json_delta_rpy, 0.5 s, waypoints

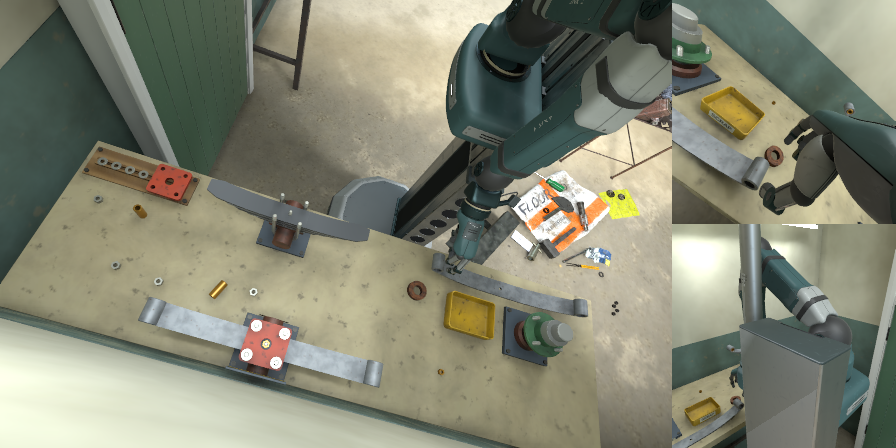R 4 394 127, -7 0 -100, 0 100 0, 45, tips 16 6 120, 15 88 121, 7 44 74. Base. Camera 382 743 866, -9 -41 -91, -95 -24 21

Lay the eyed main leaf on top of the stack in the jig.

{"arm": {"position": {"x": -0.1, "y": -1.3, "z": -20.9}, "rotation": {"roll": 0.2, "pitch": 0.0, "yaw": 0.0}, "grip": 0.47, "thumb": {"thumb_x": -0.1, "thumb_y": 0.8, "thumb_z": 0.2}, "index": {"index_x": 0.0, "index_y": 1.0, "index_z": 1.0}, "middle": {"middle_x": 0.0, "middle_y": 0.0, "middle_z": 0.1}}, "base": {"forward": -0.1, "left": 0.0, "turn_left": 0.0}}
